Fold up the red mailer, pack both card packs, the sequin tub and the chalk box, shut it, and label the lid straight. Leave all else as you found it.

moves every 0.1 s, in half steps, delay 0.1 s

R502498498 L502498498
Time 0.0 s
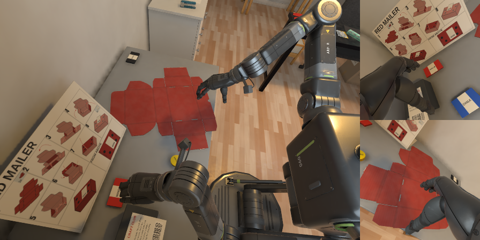C556 R547646379500600500401500514096t515488623i521606624m504606625r487607622l472604602e632569418 L485641281500600500599500486096t515512623i521394624m504394625r487393622l472396602e545654245

R502490498 L502490498
R504476497500500502500e505496507 L504474497500500502500e507478505
R504456497e506484511 L504454497e513456506
R504440499e506468511 L506438499e517440507
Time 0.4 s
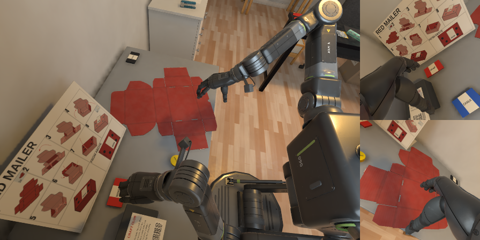C556 R547643379500600500401500514096t515488623i521606624m504606625r487607622l472604602e632568418 L485638281500600500599500486096t515512623i521394624m504394625r487393622l472396602e545652245

R504436499e505456503 L504438497e513436506
R502442498e502454500 L502444498e513440506
R499450496e498452498 L497450496e513444504
R500458498e496454499 L500460498e515450504
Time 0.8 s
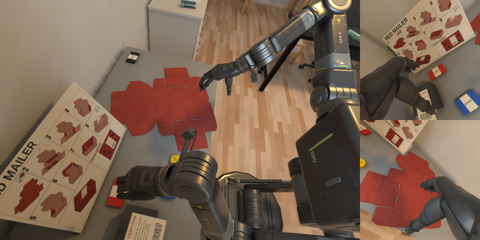C556 R547632379499600500401499514096t515488623i521606624m504606625r487607622l472604602e634561419 L486627281499600500599501485096t515512623i521394624m504394625r487393622l472396602e547640246

R500460498e496454499 L500462498e516452501
R500470498500500500500e492460501 L502474498e518462501
R502486498e492478501 L500488498500500498500e513480504
Re496496501
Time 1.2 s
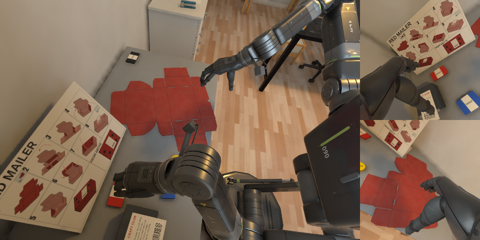C556 R547625379500600500401500514096t515488623i521606624m504606625r487607622l472604602e632551419 L485620281500600500599500486096t515512623i521394624m504394625r487393622l472396602e551630247

hold
R500496498500500500500
hold
L504496497
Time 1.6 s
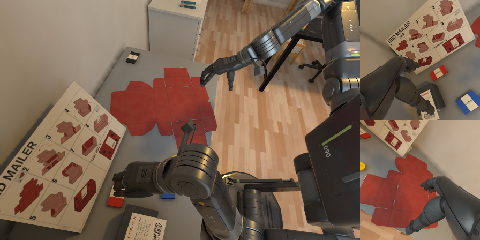C556 R546626379500600500401500514096t515488623i521606624m504606625r487607622l472604602e632551419 L485621281501600499599499486096t515512623i521394624m504394625r487393622l472396602e551630247

L504498501500502502500
L508502521499510504500
L517510552497522507500e504506501
L533520588495538507500e506510499
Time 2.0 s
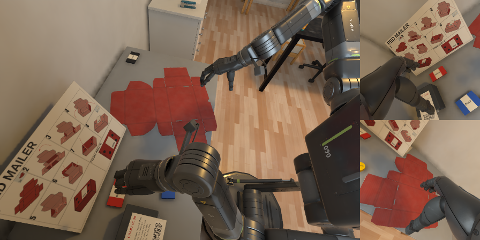C556 R547626379500600500401500514096t515488623i521606624m504606625r487607622l472604602e632551419 L486622285498600499598501479096t515512623i521394624m504394625r487393622l472396602e552631248

L555534616495554509500e510516498
L581548642495566507500e515522504
L608562652497572505500e517524503
L632574650500574500500e517524503
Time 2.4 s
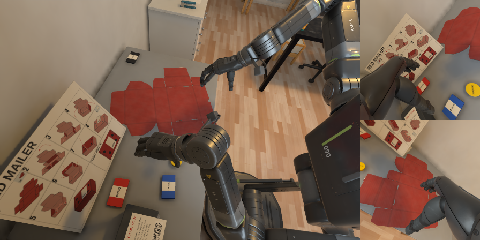C556 R547626379500600500401500514096t515488623i521606624m504606625r487607622l472604602e632551419 L497629307493600496585504448096t515512623i521394624m504394625r487393622l472396602e553633247

L645580633501572494500e518524501
L649578610502568489500e519522503
L638568582502556487500e514518502
L613552555502542487500e512516500
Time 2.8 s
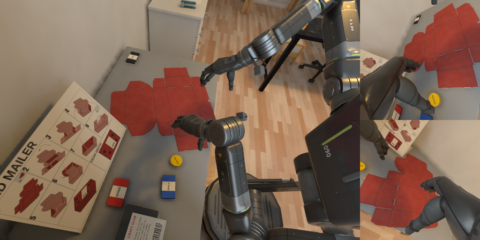C556 R547625379500600500401500514096t515488623i521606624m504606625r487607622l472604602e632551419 L527646333496600499549501413096t515512623i521394624m504394625r487393622l472396602e557638248

L575532532503526491500e508510501
L535514512
L510504500502504498500
L502498498
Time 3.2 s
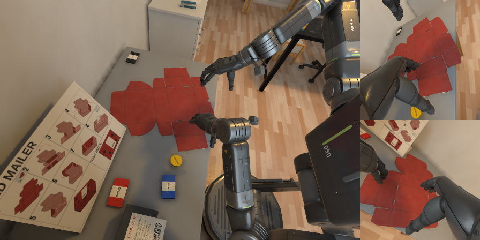C556 R547625379500600500401500514096t515488623i521606624m504606625r487607622l472604602e632551419 L537650338500600500539500408096t515512623i521394624m504394625r487393622l472396602e558640248

hold
hold
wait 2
L501496496
hold
